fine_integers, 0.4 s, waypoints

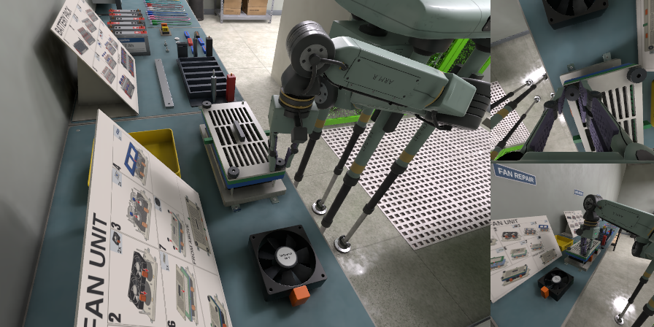R 522 258 117, 0 0 -100, 96 -29 0, 24. Base. Camera 768 625 513, -29 -65 -70, -94 31 9
52162,25804,11652,-25213,-18716,6,2353,0,0,0

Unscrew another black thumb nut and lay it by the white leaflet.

52276,25734,11890,-14147,-28067,3,1847,-1,0,0
